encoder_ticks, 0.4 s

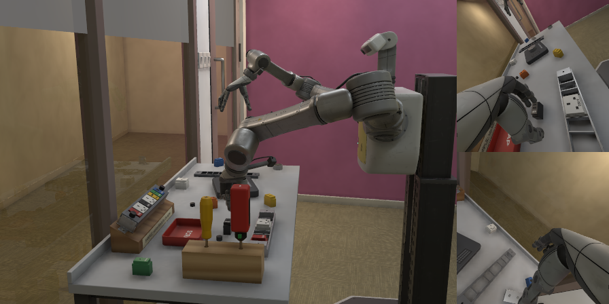R joints 69 73 -34 95 -101 86 -155, 634 -299 1094, 0 0 -100, 99 17 0, 104, tips 9 -10 133, 25 112 135, 7 113 135, -11 113 131. L joints 85 99 -98 111 133 -45 -58, 520 439 886, 0 0 -100, -43 90 0, 54, tips 13 -15 134, 26 -85 135, 7 -85 135, -11 -43 71. Torso joints 620. Base. Camera 324 1680 1325, 17 -96 -21, -99 -17 -2
2828,2878,1666,3132,895,3021,289,104,9,-10,133,25,112,135,7,113,135,-11,113,131,3019,3178,937,3311,3566,1534,1392,54,13,-15,134,26,-85,135,7,-85,135,-11,-43,71,620,0,0,2048

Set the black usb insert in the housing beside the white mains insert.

2829,2878,1667,3132,897,3022,289,104,9,-10,133,25,112,135,7,113,135,-11,113,131,3018,3057,964,3187,3651,1373,1157,53,13,-15,134,26,-85,135,7,-85,135,-11,-44,70,619,0,0,2048
